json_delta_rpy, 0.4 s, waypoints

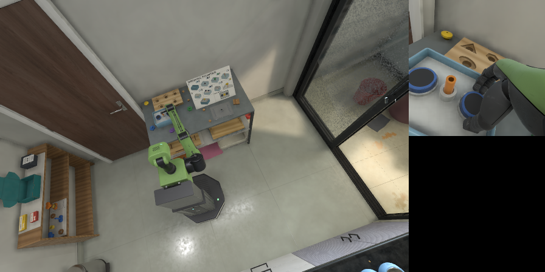R 734 17 934, -2 20 -98, 100 10 -1, 55, tips 15 9 125, 23 79 125, 6 80 125, -10 43 57. Base. Camera -364 -311 2447, 44 3 -90, -25 -96 -16

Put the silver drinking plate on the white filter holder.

{"arm": {"position": {"x": -0.3, "y": 0.2, "z": 1.2}, "grip": 0.61, "thumb": {"thumb_x": 0.0, "thumb_y": 1.0, "thumb_z": 0.0}, "index": {"index_x": 0.8, "index_y": 3.7, "index_z": 0.0}, "middle": {"middle_x": 0.0, "middle_y": 4.0, "middle_z": 0.0}, "ring": {"ring_x": 0.0, "ring_y": -2.5, "ring_z": 8.9}}}
